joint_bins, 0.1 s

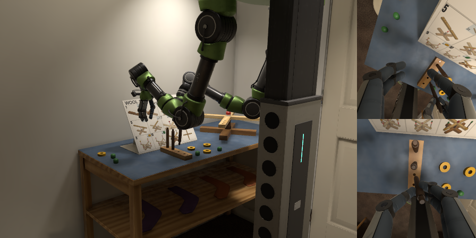R joints -33 12 105 36 -96 124, 437 90 958, 1 1 -100, 17 -99 0, 4, tips 0 -9 145, 12 13 147, -12 13 147. L joints 8 14 111 40 -108 125, 532 222 1005, -2 1 -100, 41 -91 -2, 44, tips 0 31 146, 12 -30 147, -12 -30 147. Torso joints 677. Base. Camera -796 1159 1351, 74 -64 -21, -65 -76 0

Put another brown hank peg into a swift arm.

136 127 135 125 126 133 0 128 128 128 128 128 128 128 128 128 123 124 132 129 130 129 89 128 128 128 128 128 128 128 128 128 128 128 128 128
